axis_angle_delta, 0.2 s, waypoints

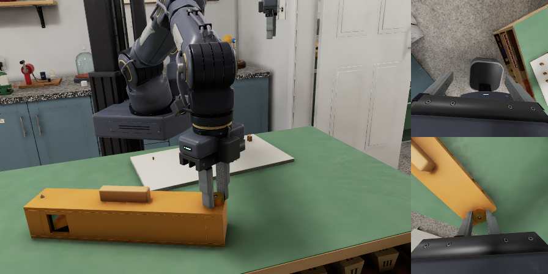R 417 -686 79, 0 0 -100, 48 88 0, 27. L 428 124 292, 0 0 -100, 0 -100 0, 110. Base. Camera 560 -1198 379, -27 90 -34, 96 27 -5

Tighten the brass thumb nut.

right position: 0.2 0.1 0.1; rotation: 0.37 -0.41 -0.84 0.5; gripper: 1.5
left position: 0.0 0.0 0.0; rotation: -0.74 -0.67 -0.06 0.1
base: 0.0 0.0 0.0
